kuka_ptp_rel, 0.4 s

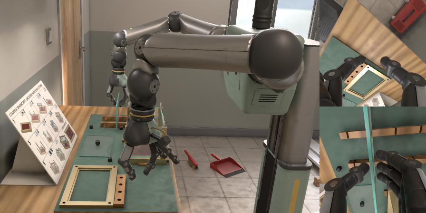R joints 111 55 -130 82 -69 15 -64, 558 -458 128, 1 0 -100, -100 1 -1, 12, tips 0 -15 145, 23 14 146, 0 14 146, -23 14 146. L joints 128 65 -127 114 -82 13 -11, 457 385 219, 0 -1 -100, 82 57 0, 26, tips 0 23 145, 23 -102 129, 0 -21 146, -23 -99 132. Torso joints 790. Base. Camera 476 1161 656, -7 -95 -32, -100 6 5

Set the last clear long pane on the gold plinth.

R: GRIP(0.0)
R: SET_thumb({thumb_x 0.0, thumb_y 4.0, thumb_z 0.6})
R: SET_index({index_x 0.0, index_y -4.7, index_z 0.1})
R: SET_middle({middle_x 0.0, middle_y -3.1, middle_z 0.0})
R: SET_ring({ring_x 0.0, ring_y -3.0, ring_z 0.0})
